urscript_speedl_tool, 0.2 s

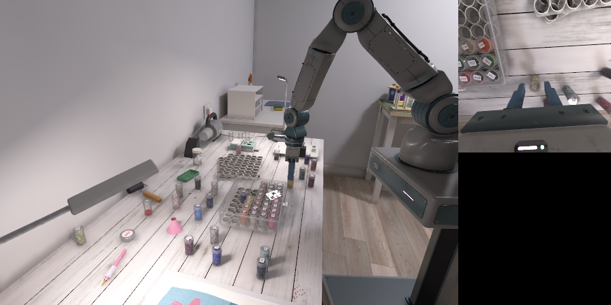R 236 465 935, 0 100 0, 27 0 96, 40. Base. Camera 1276, 0 37 93, 100 0 0

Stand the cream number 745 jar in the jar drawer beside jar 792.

speedl(in_tool([0.000, -0.001, 0.002, 0.00, 0.00, 0.00]), a=5)
rq_move(202)
set_base([0.000, 0.000, 0.00])
